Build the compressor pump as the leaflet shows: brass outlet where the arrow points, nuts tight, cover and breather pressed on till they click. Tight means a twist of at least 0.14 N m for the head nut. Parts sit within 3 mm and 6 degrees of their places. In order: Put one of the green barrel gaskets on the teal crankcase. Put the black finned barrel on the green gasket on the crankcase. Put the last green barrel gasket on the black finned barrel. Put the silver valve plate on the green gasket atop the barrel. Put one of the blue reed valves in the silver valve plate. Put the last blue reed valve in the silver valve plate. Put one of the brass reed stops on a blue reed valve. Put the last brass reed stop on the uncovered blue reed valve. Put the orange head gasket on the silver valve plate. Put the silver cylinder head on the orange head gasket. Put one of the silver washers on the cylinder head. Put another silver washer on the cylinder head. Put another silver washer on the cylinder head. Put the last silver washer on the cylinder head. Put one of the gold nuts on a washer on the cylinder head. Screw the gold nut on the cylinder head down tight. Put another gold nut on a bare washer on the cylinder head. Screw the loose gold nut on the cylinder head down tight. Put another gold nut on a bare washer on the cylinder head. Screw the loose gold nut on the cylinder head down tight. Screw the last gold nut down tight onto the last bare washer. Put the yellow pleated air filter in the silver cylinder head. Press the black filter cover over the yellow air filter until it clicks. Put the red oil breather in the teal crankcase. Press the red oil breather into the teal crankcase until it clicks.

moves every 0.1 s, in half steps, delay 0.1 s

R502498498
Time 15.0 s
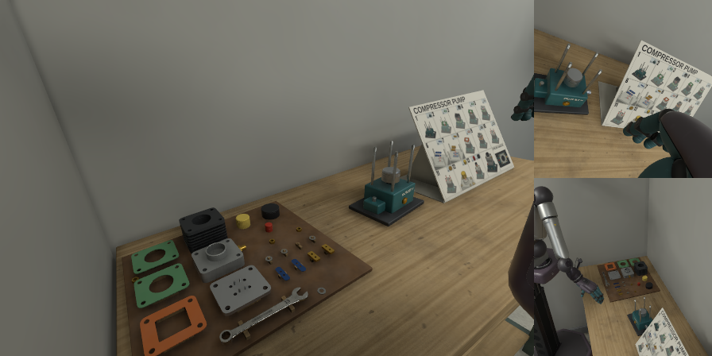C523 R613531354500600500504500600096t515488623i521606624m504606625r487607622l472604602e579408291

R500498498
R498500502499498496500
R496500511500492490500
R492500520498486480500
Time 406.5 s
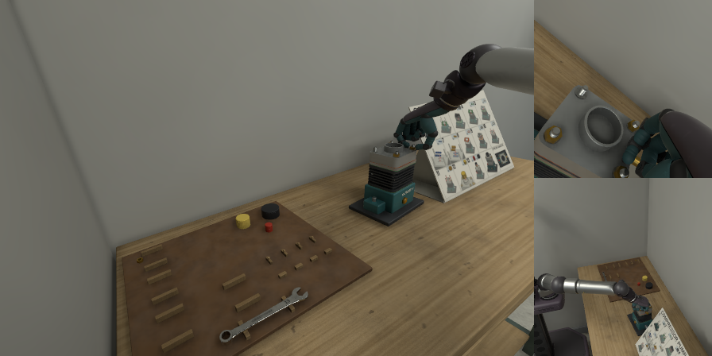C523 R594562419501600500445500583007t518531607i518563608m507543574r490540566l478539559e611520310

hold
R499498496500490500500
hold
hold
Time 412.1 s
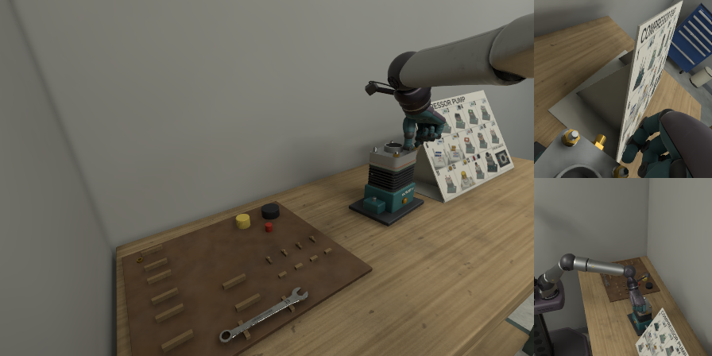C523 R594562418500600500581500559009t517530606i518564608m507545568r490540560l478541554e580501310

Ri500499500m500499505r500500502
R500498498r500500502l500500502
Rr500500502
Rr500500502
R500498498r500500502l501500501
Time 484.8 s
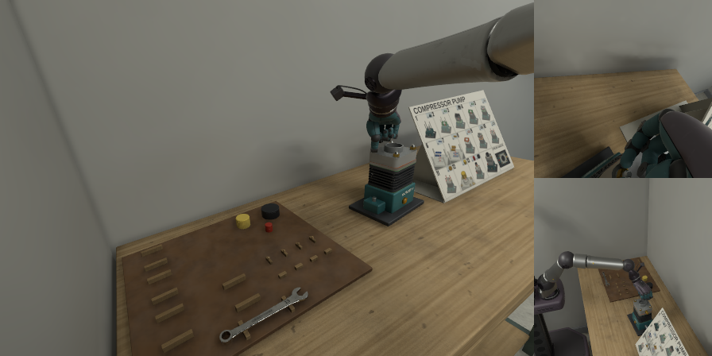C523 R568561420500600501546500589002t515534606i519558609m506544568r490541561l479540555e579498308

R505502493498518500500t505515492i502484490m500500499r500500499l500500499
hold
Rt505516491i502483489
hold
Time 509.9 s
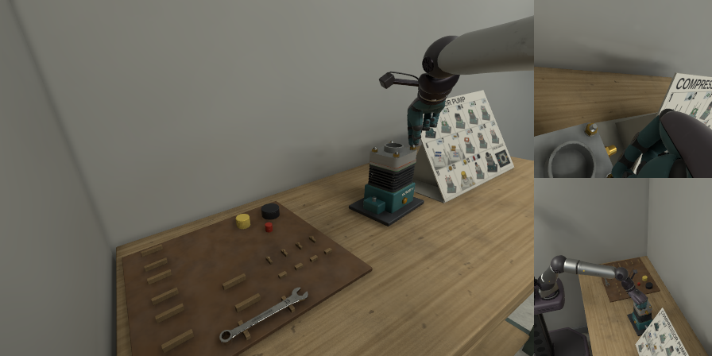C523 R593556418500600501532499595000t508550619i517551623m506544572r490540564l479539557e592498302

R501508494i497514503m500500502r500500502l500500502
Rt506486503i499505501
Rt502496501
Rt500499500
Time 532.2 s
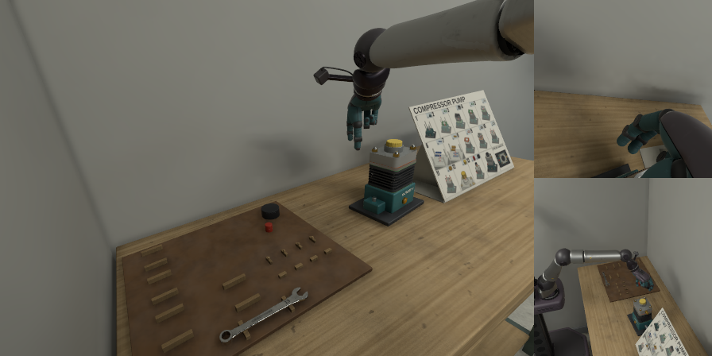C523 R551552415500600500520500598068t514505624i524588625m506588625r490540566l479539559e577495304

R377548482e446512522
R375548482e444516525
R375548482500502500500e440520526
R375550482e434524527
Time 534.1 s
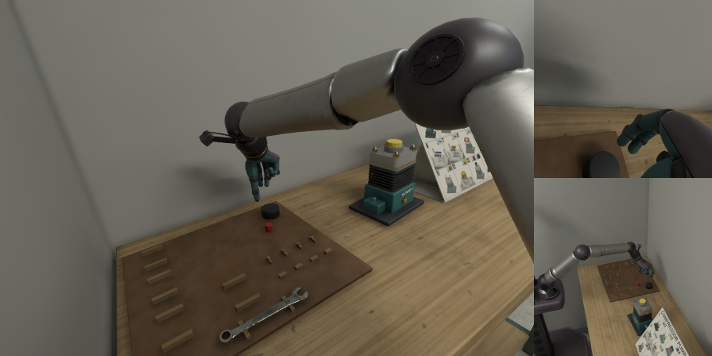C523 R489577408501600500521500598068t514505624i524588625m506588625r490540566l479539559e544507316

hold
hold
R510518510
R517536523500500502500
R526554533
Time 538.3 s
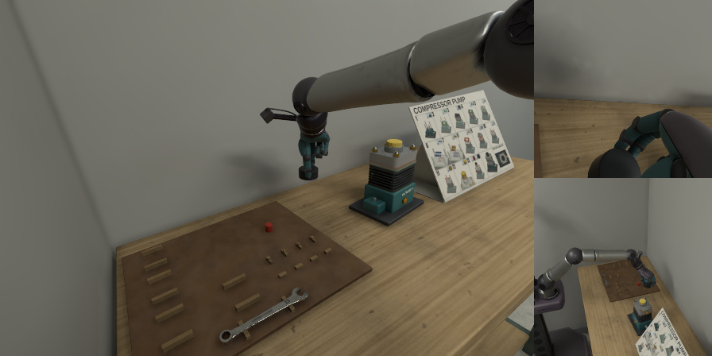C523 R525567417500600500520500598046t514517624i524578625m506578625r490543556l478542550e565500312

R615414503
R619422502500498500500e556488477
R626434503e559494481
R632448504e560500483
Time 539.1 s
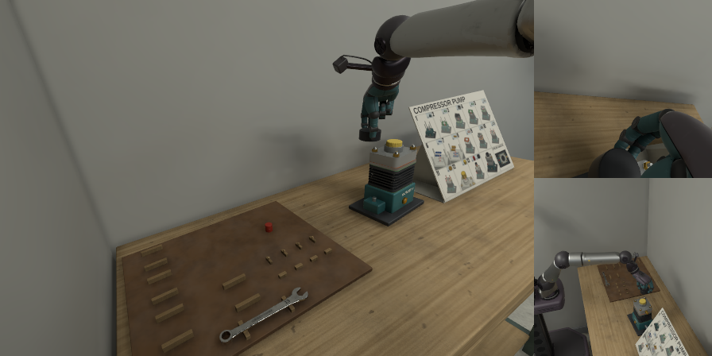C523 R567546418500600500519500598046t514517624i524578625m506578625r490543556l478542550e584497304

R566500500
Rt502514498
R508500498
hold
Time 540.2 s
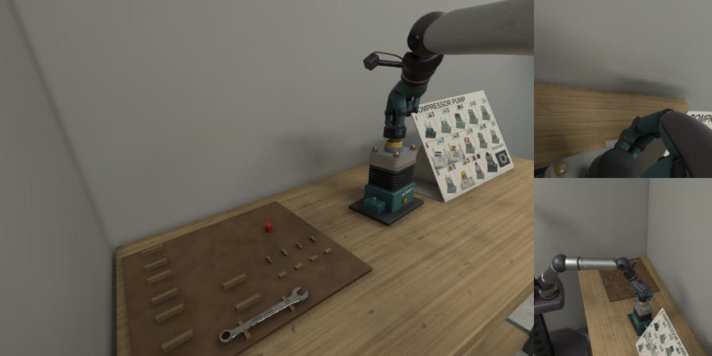C523 R581546419500600500520500598046t515517624i524578625m506578625r490543556l478542550e589498303

hold
R501508496
R503516495
R503520495
R502518498
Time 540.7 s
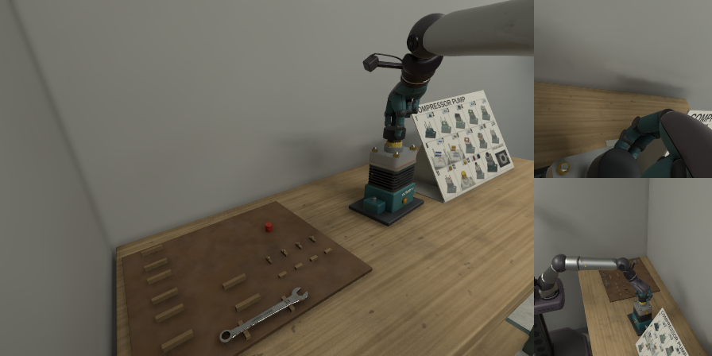C523 R581547419500600500520500598046t515517624i524578625m506578625r490543556l478542550e590498303

R500514498
R500514498
R500514498
R502514498
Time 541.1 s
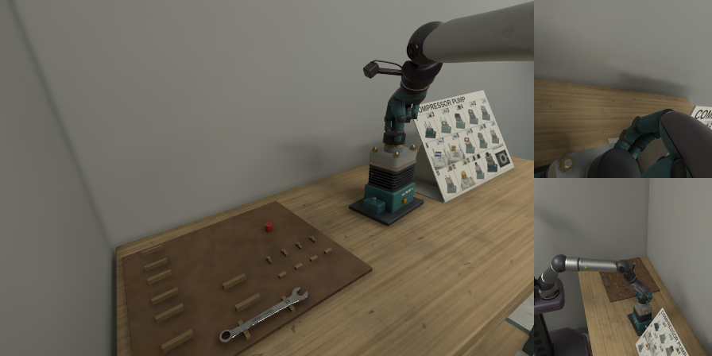C523 R581550419500600500519500598046t515517624i524578625m506578625r490543556l478542550e590498303

R502514498
R502512498
R499508496
hold
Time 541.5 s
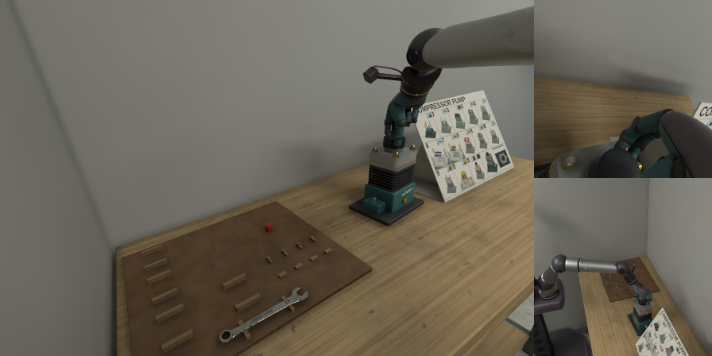C523 R581553419500600500520500598046t515517624i524578625m506578625r490543556l478542550e590498303

hold
hold
R500502498
R500506498
R500510498
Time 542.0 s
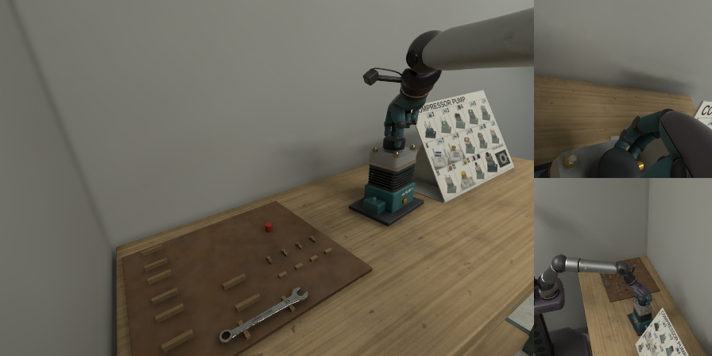C523 R581554419500600500520500598046t515517624i524578625m506578625r490543556l478542550e590498303

R499512496
R499512496500498498500
hold
hold
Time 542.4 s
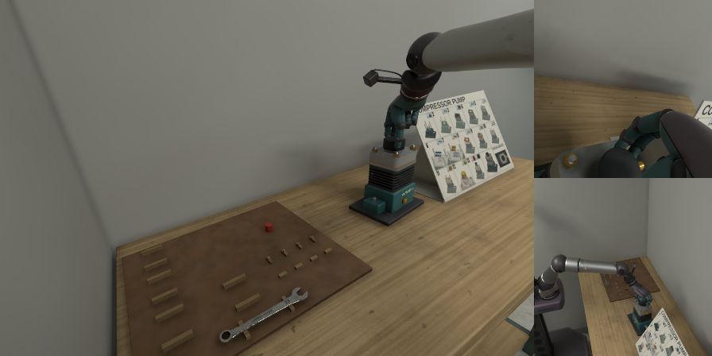C523 R581554419500600501519499598046t515517624i524578625m506578625r490543556l478542550e590498303

hold
R497504497
R497500497
R497494497
R499490496
hold
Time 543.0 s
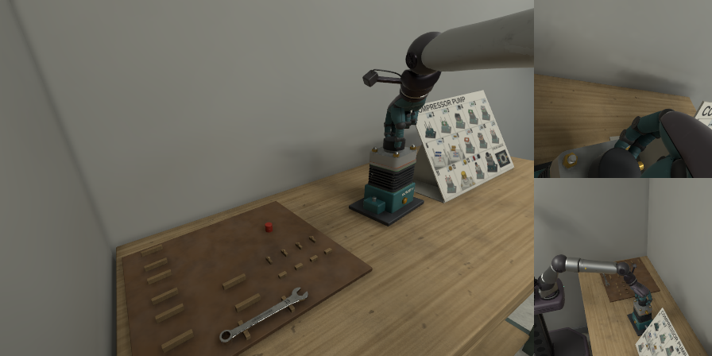C523 R581554419501600500519500598046t515517624i524578625m506578625r490543556l478542550e590498303

hold
hold
R497494497
R497498497
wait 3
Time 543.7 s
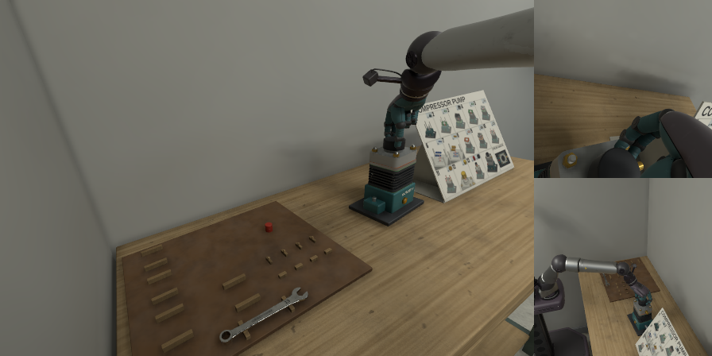C523 R581554419501600500519500598048t515516624i524579626m506579626r490543556l478542550e590498303

Rt500507499i499496500m500496499
Rt501500500i500500501m500499500
Rt500498500i500502500m500502500
Rt500496500i500504500m500504500
Rt500490500i500509500m500509500r500499502l500499501
Ri500507500m500509500r500496504l501498505
Rt500494500m500504500r500499505l500499504
Rr500499503l501498504
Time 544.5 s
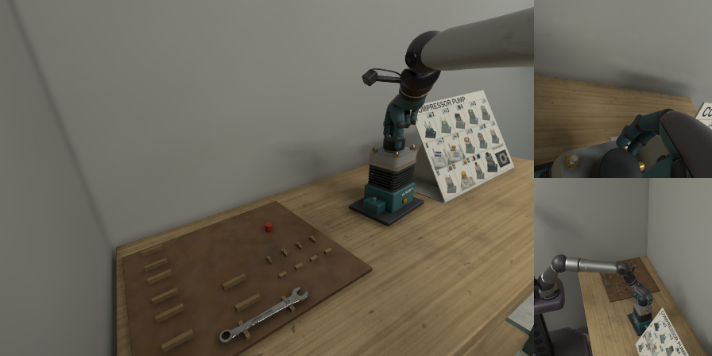C523 R581554419501600500519500598066t515507624i524588626m506588626r490541559l478540553e590498303

Rr500501504l501499504
Rl501499504
Rr500501503
Rr500500502
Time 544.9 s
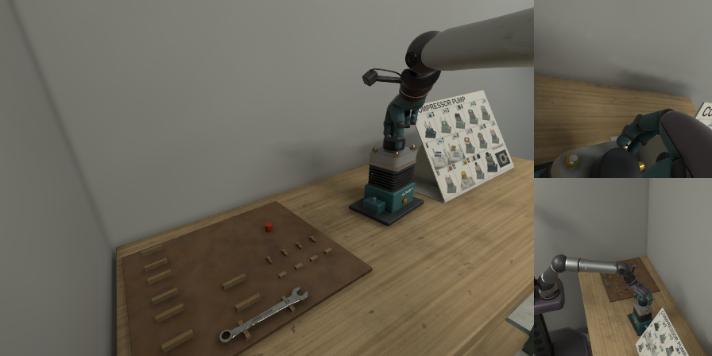C523 R581554419501600500519500598067t515506624i524588625m506588626r490541564l479539559e590498303

Rl500500501
Rr500499501
R502496498r500499501
R502488498
R500476498e504502501
R500464498
R499460496
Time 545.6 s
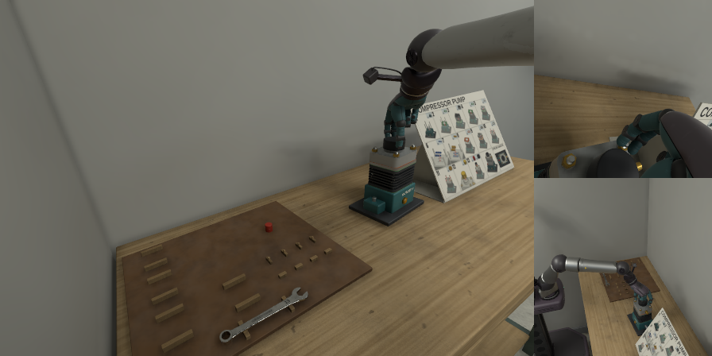C523 R581552419501600500519500598067t515506624i524588625m506588626r490540566l479539560e590498303

R502470498
R499482496
hold
hold
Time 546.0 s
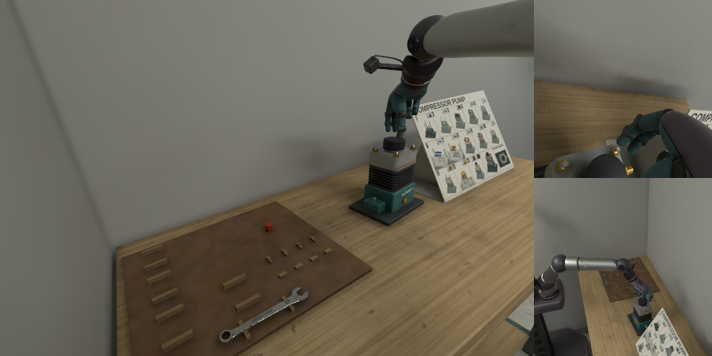C523 R581547419501600500519500598067t515506624i524588625m506588626r490540566l479539560e590498303

hold
Ri499500500m500499499
Rt500496501i497505501m499487496
Rt500489500i495512500m499466480
Rt500485499i493515498m500461462
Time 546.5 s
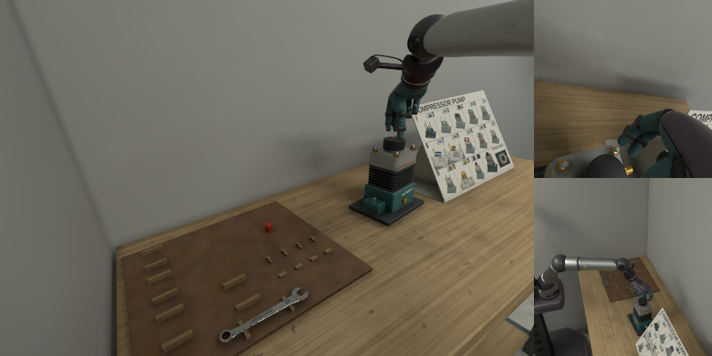C523 R581547418501600500519500598067t515503625i522592626m506579623r490540566l479539560e590498303

Rt500487498i494511497m501473460
Ri496506498
hold
Rm500499494
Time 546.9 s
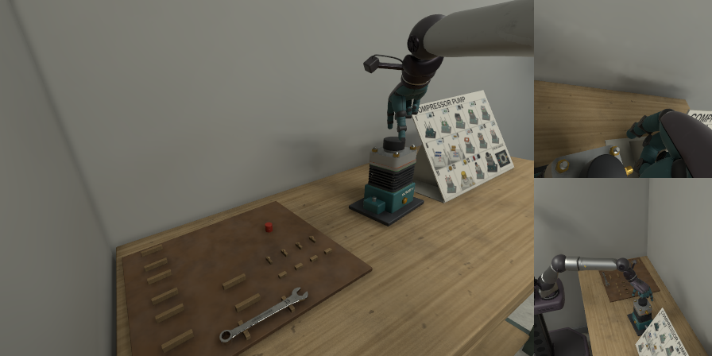C523 R581547418501600500519500598071t515489623i515606623m506544580r490540566l479539560e590498303

Rm500500495
hold
R490498494t500513501i500485502
R462496486t500517501i500481502
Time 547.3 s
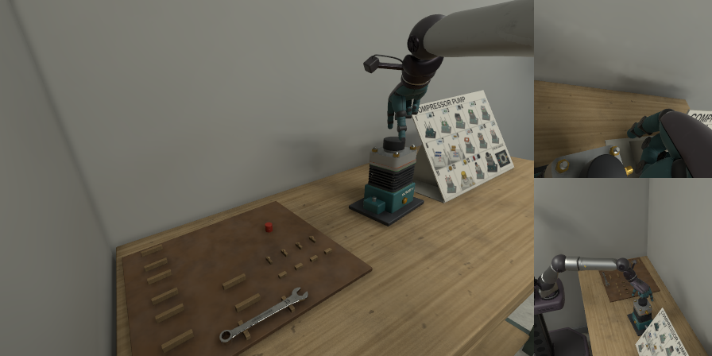C523 R581547418501600500519500598071t515489623i515605624m506544574r490540566l479539560e590498303

R428494473500498500500t500515501i500484501
R395492462500496500500t500513500i500488500
R378496455500494500500t500514500i500488500
R368506451500494500500t500513500i500488500e460474478
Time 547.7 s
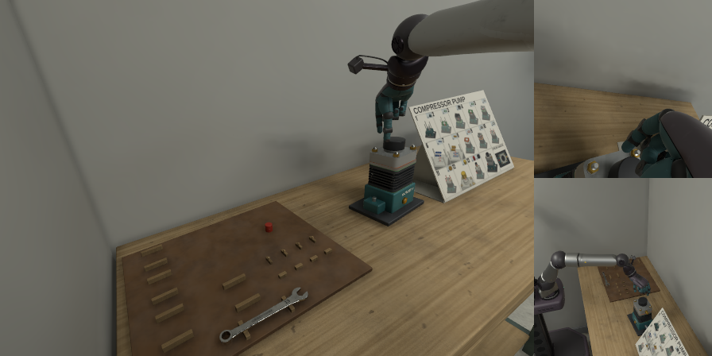C523 R569546415501600500517500598039t515509624i515583625m506544574r490540566l479539560e586495300

R368518451500494500500t500511500i500493500
R368530451500494502500i500495500
R371538453500492502500t500502500i500496500
R373548452i500498500
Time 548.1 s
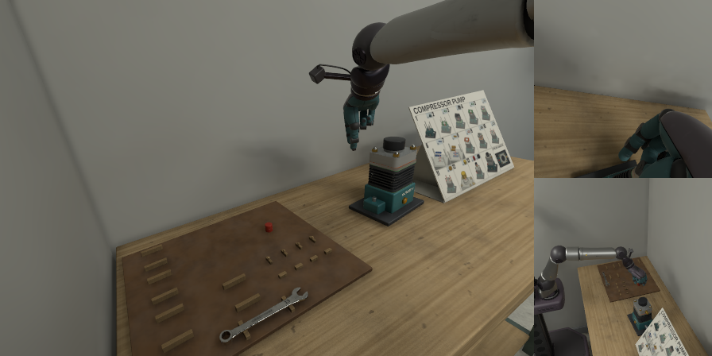C523 R546550407500600500514500599021t515522624i515573625m506543574r490540566l479539560e579490297

R377554453500494500500t501505499i501493499m500500499r500500499l500500499
R378560455500494500500t500501500i500498500m499500500r500500501l501500500e456502512
R380562457500494500500i500501500r500500501e457506518
R380562457500494500500m500500501l500500501e453510521
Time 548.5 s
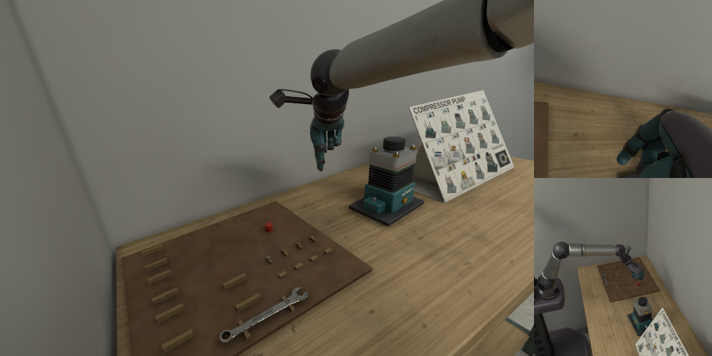C523 R525559400500600500510500599017t515524624i516569625m506543574r490540566l479539559e571489297

R379562455500494500500e447514522
R379562455500494502500
R382560456500494502500
R389558459500494502500
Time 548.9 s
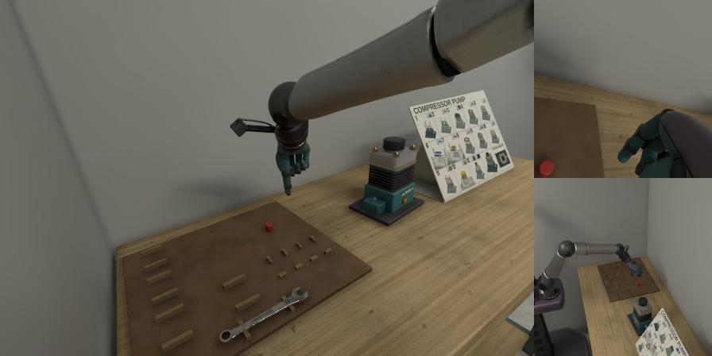C523 R504570393500600500507500600020t515523625i515571625m506543574r490540566l479539560e562491301

R406548465
R440530476500496500500
hold
hold
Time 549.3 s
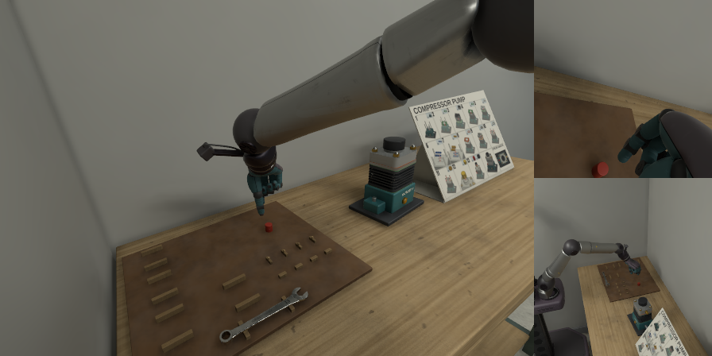C523 R489578388500600500504500600020t515522625i515571625m506543574r490540567l479539560e553494304

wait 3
R502500500
R504500501
hold
hold
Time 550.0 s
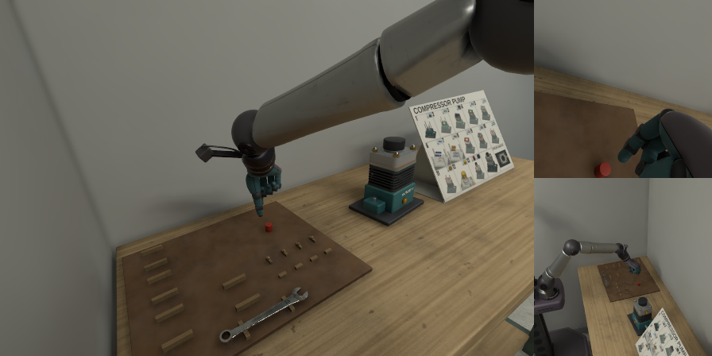C523 R489578388500600500504500600020t515523625i515571625m506543574r490540567l479539560e553494304

hold
R501506504501500485500
R500512508500500471500
R497520513500500461500e448536532
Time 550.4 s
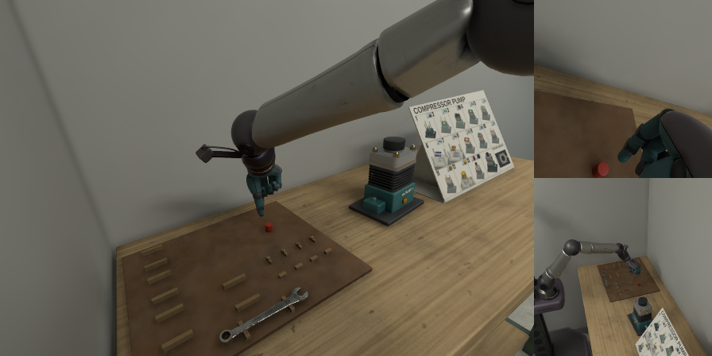C523 R489579388504600500504500600020t515523625i515571625m506543574r490540567l479539560e552495305

R499520515499502457500e444542533
R499520515499500457500
R501520514499500459500
R501520514499500459500
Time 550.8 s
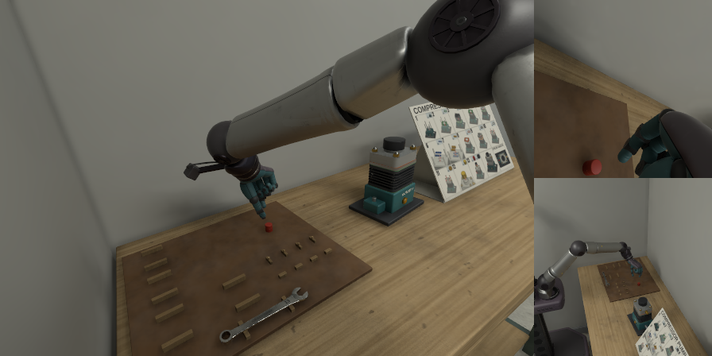C523 R490583391530595499504500600020t515523625i515571625m506543574r490540567l479539560e541503311

R501522512500500461500
R499522513499500459500
R499522513500500461500
R501522514500500461500
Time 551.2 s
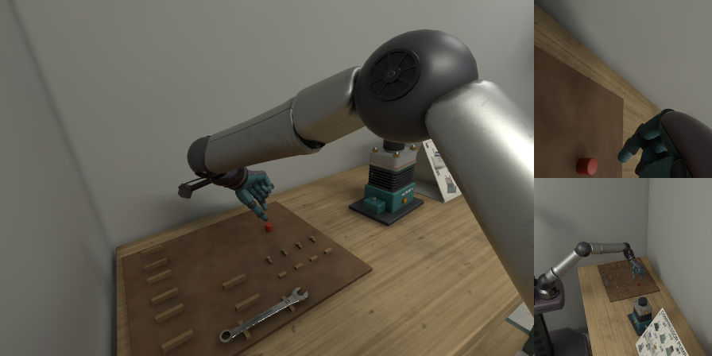C523 R490586393549587498504500600020t515523625i515571625m506543574r490540567l479539560e533509313

R503524514500500463500
R502530510499500469500
R502536508501498475500
R503540503
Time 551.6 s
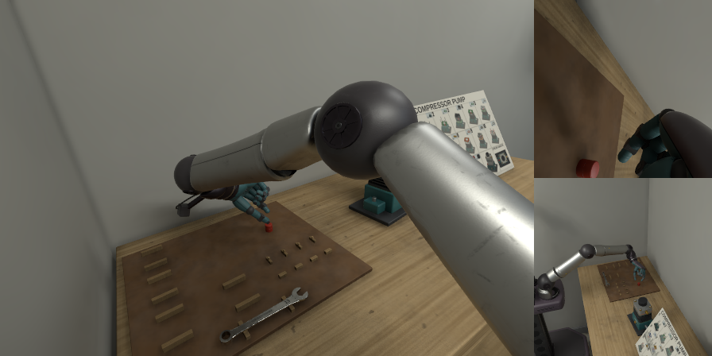C523 R491590396566575497504500600020t515523625i515571625m506543574r490540567l479539560e523518315

R502540502
R502534500
R502528500500500500500
hold
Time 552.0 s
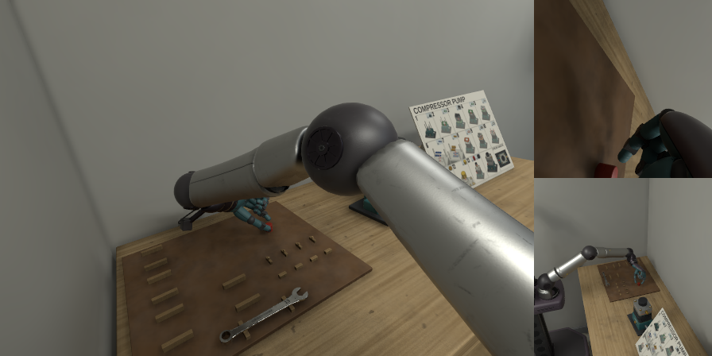C523 R491596396569572498503500600020t515523625i515571625m506543574r490540567l479539560e520523316

hold
R504500499
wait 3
Rt500506500i499496500
hold
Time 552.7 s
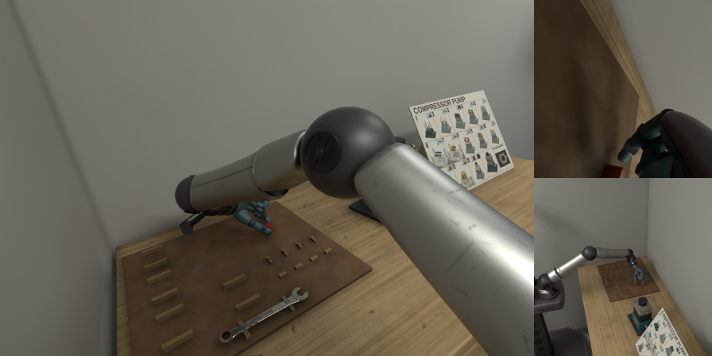C523 R491598396569572498503500600020t515523625i515571625m506543574r490540567l479539560e519524316

Rt500506500i500495500
Rt500505500i500495500
Rt500504500i500495500
Rt500504500i500495500
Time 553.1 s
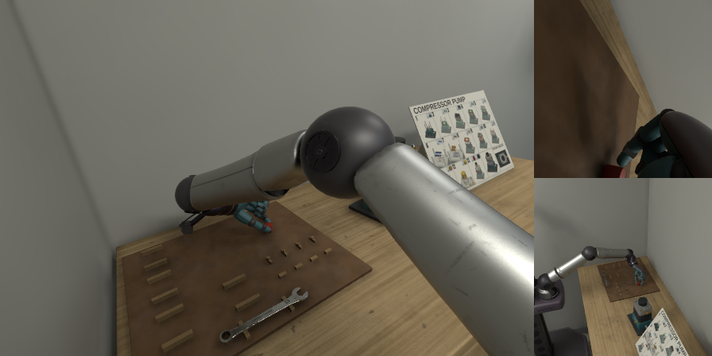C523 R491598396569572498503500600010t515530625i515566625m506543574r490540567l479539560e519524316

Rt500505500i501495500
Rt500503499i500497499r500500499l500500499
Rt501507498i501493498m500500497r500500497l500501498
Rt501508497i501491497l501500497
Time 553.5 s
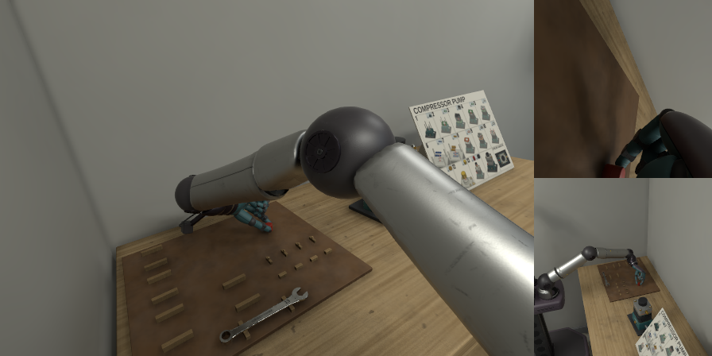C523 R491598396569572498503500600006t515532625i515563626m506543574r490540566l479539560e519524316

Rt501510497i502490497m500500497r500500497l501501497
R502494500m500500497r500500497
R502486500m500500497r500500497l501500498
R502476500m500500497r500500497l500500498
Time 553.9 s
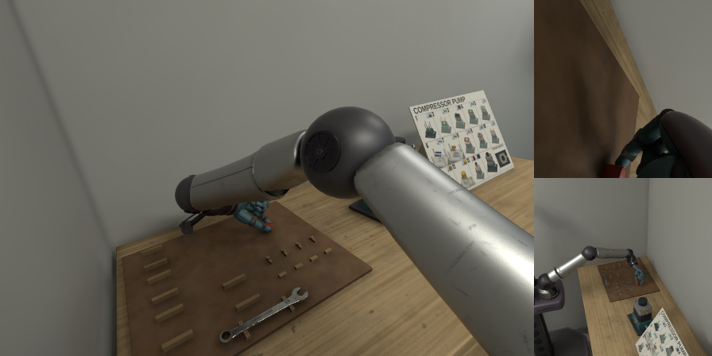C523 R491598396569572498503500600005t515533624i516562625m506544571r490540562l479540556e519524316

R502470498e506494501
R502476498m500500497r500500497l500500498
hold
Rm500500497r500501498l500501498
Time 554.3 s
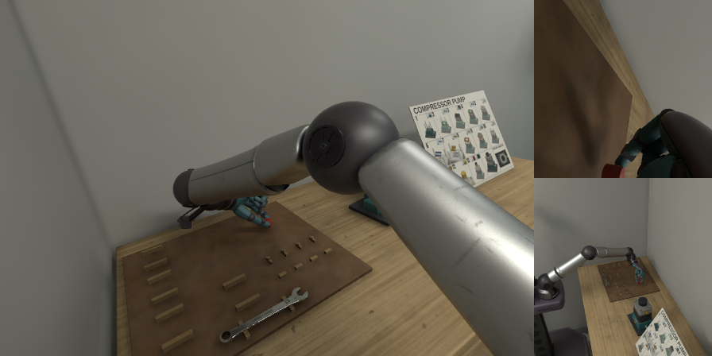C523 R491594396569572498503500600005t515533624i516562625m507544567r490540559l479540554e521523316

hold
Rm500501497r499501499l500501499
R504498499
R523496503500498500500r499501499l500501499
R559490509500492500500
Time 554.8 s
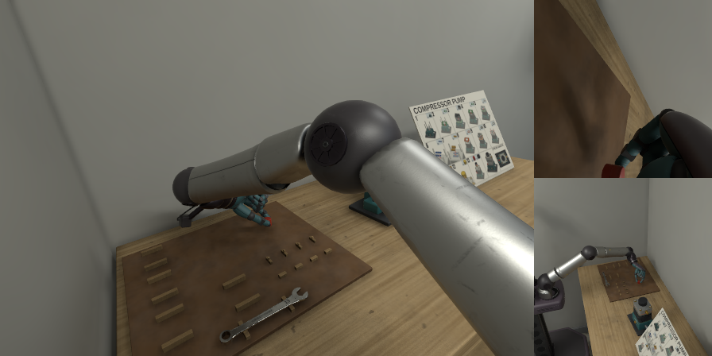C523 R491594396569572498503500600006t515533624i516562625m507545563r490541557l478541552e521523316

R598482515500488500500
R623478518500484500500r500502499
R631478520500482500500e592426488
R633478520500482500500e593432484
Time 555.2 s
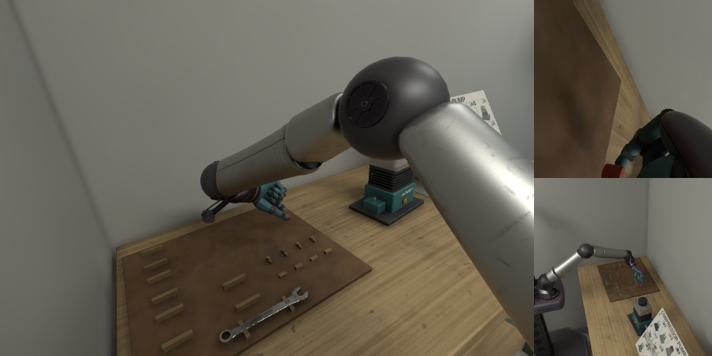C523 R506591399570572503496500600006t515533624i516562625m507545563r490543556l478542551e530514315

R633478520500482500500e590440480
R633478520500482502500e585444475
R633478518500482502500e580450472
R633478520500482500500e577456471
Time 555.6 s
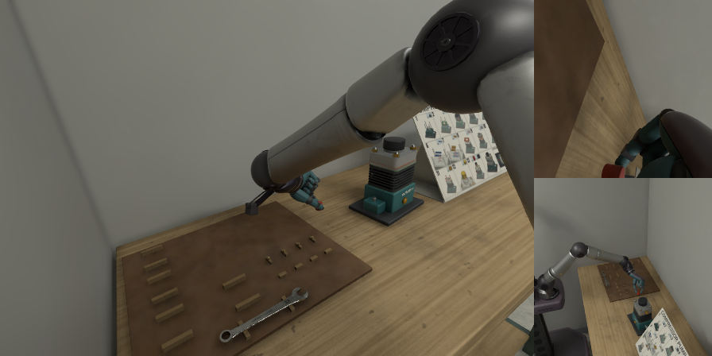C523 R529588403569572511485499599006t515533624i516562625m507545563r490543556l478542551e545502312

R631478518500482500500
R633478520500482500500
R629478519500482500500
R625480518500484500500
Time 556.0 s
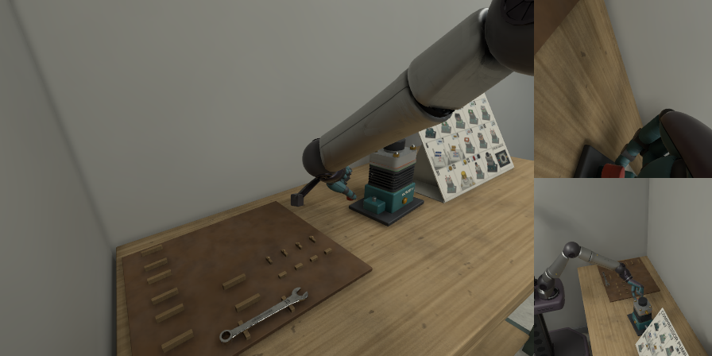C523 R551584406567572518475500597006t515533624i516562625m507545563r490543556l478542551e557495306

R597484513500486502500
R559490507
hold
R504498499t502509498
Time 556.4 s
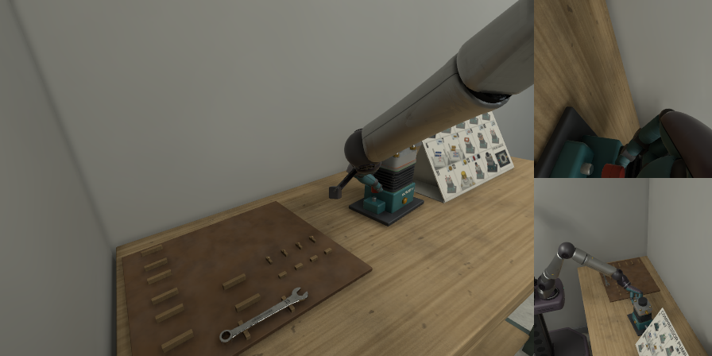C523 R566582409565572523468499595006t515533624i516562625m507545563r490543556l478542551e565492302

hold
hold
R500506498
R498516498498500498500
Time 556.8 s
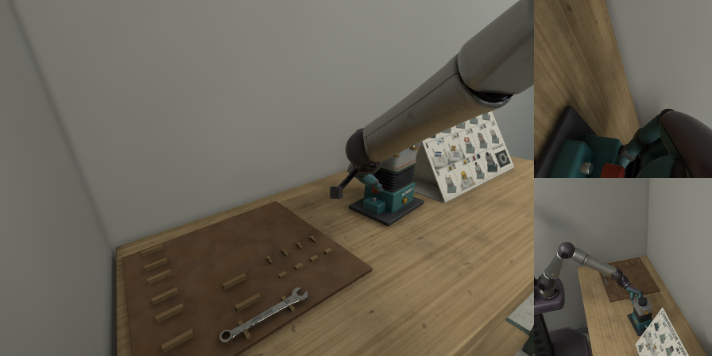C523 R566582409565572523468499595006t516533625i516562625m507545563r490543556l478542551e565492302

R498522498
R500520500
R502516500
R502514498e506508511
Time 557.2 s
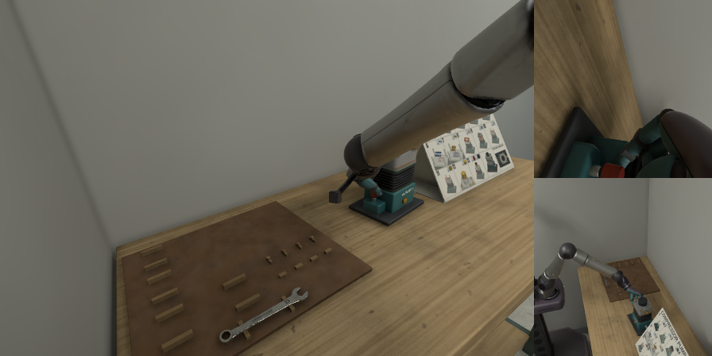C523 R566585409566572522468501595006t516533625i516562625m507545563r490543556l478542551e565493303

R500514498e506508509
R500514498e504508509
hold
hold
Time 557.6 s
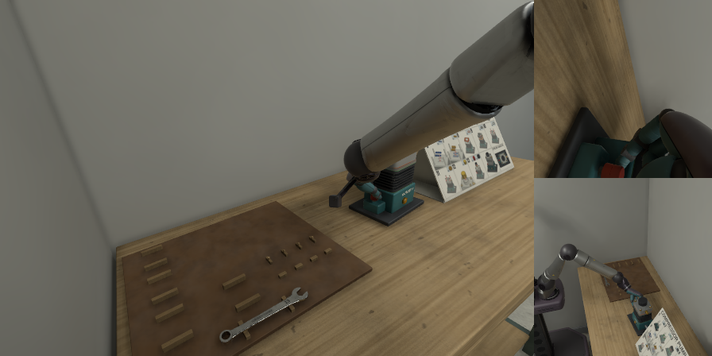C523 R566588409566572522468501595006t516532625i516562625m507545563r490543556l478542551e566494305

R502500498
hold
hold
Rt500505499i500496499
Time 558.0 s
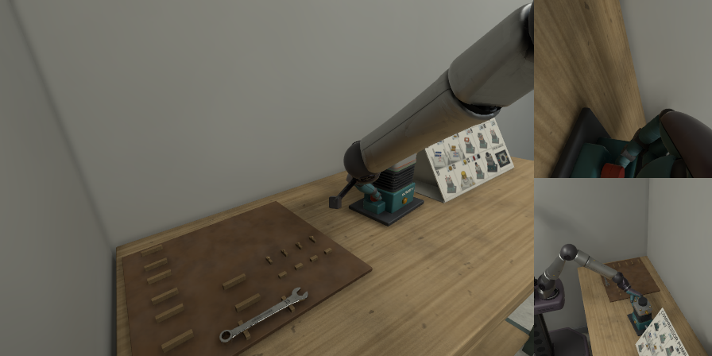C523 R566588409566572522468501595006t516532625i516562625m507545563r490543556l478542551e566494305

Rt500499500i500499500
Rt500498500i500502500
Rt500496500i500504500
Ri500504500
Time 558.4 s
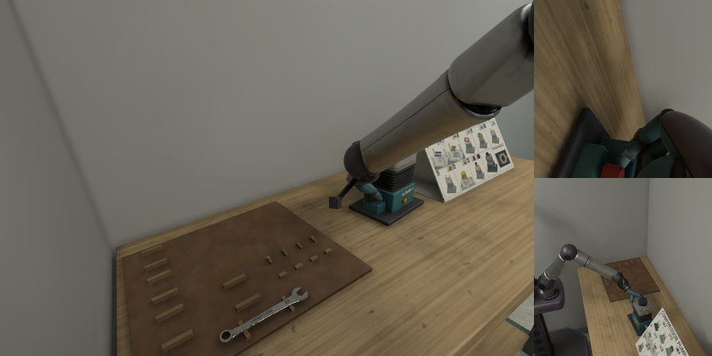C523 R566588409566572522468501595009t516530625i516564626m507545563r490543556l478542551e566494305

Rt500496500i500502500m500500502r500499501l500499501
Rt500498500m500499506r500500503l500500503
Rt499499500r500499504l501498505
Ri499500500m500501505r500498507l500499503
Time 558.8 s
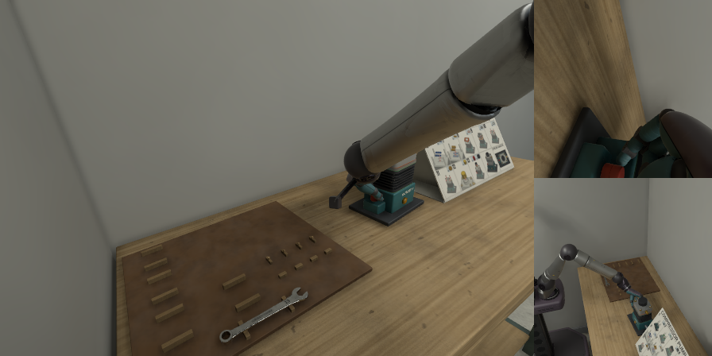C523 R566588409566572522468501595013t516527625i516567626m507544567r490543558l478541553e566494305

Rm500501504l501498504
Rr500500503l501499504
Rr500500502l501499503
Rm500500502r500500502l500500502
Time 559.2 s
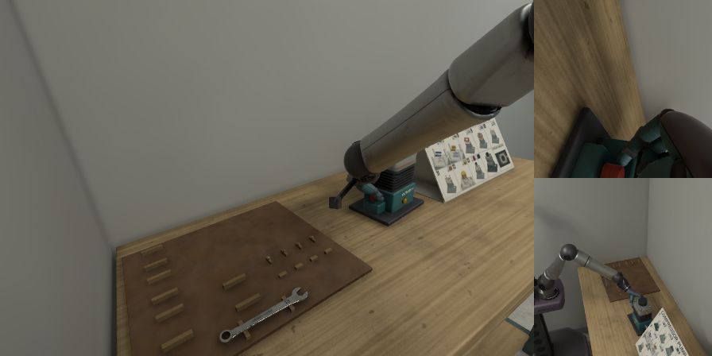C523 R566588409566572522468501595014t515526625i515567626m507545571r490541564l479539559e566494305

hold
Rr500499501
R500488500m499499501
R500478498
R498472498m500499501
R496474499m500500501
